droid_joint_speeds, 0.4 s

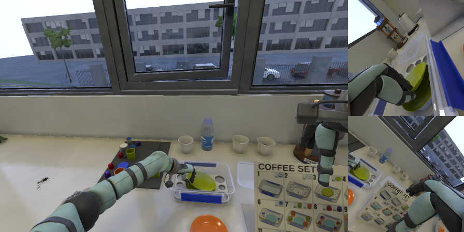R joints 129 65 -84 116 120 -98 110, 457 -97 1185, 0 0 -100, 100 0 0, 81, tips 13 -10 103, 18 89 104, 3 90 105. L joints 56 39 -42 57 101 -48 -27, 663 196 816, 15 -15 -98, -69 69 -21, 1, tips 14 -30 105, 17 -43 105, 4 -43 104. Torso joints 236. Base. Camera 154 36 1393, 83 36 -43, 38 -92 -5

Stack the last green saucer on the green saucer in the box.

[0.00, 0.00, 0.00, 0.00, 0.00, 0.00, 0.00, 0.00, 0.000, 0.000, 0.000, 0.000, 0.000, 0.000, 0.000, 0.000, 0.000, -0.09, -0.06, 0.05, -0.09, 0.02, 0.06, -0.19, 1.00, -0.005, -0.002, -0.002, 0.000, 0.000, 0.000, 0.000, -0.006, 0.003, 0.000, 0.000, 0.000, 0.000]
